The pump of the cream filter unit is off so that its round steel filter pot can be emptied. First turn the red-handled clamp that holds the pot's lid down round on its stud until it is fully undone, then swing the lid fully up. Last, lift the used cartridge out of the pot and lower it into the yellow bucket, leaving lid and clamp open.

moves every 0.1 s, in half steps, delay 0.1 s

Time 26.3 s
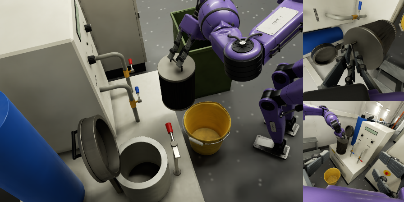C553 R552638578446532422417495556128e649674617 L501701446446575460560567544007e542648387

L554578543e482572544
L555578540e477544549
L556578537e476536552
L556578537499502498500e479538553
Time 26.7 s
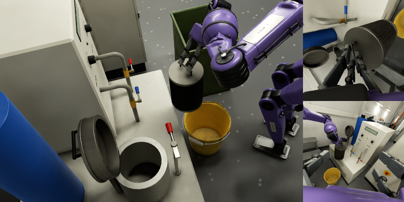C553 R552638578446532422417495556128e649674617 L511720456446574460559567545007e538665397

L557580535e487548551
L555580531499502498500e496554551
L552582530e501556548
L550582529499502498500e511564546
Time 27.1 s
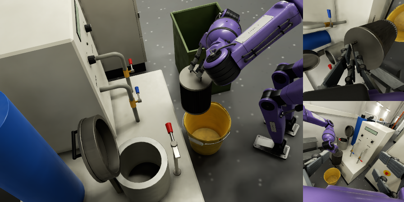C553 R552638578446531422417495556128e649674617 L522740463446575461560567544007e535676408

L547584528500504500500e519566540
L546588527e527568538
L544588526499502498500e529564537
L541586525499502498500e531558536
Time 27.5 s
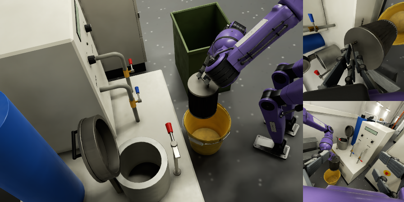C553 R552638578446531422417495556128e649674617 L532761470445575463561566543007e539690417

L535582521499504498500e531552532
L531578518e530544530
L525564515e526536525
L517546512500502500500e519526520
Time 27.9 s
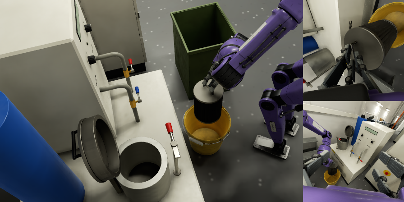C553 R552638578446531422417495556128e649674617 L539781474445575463562566542007e546702424

L511522508e509512509
hold
L503492501500500500500
hold
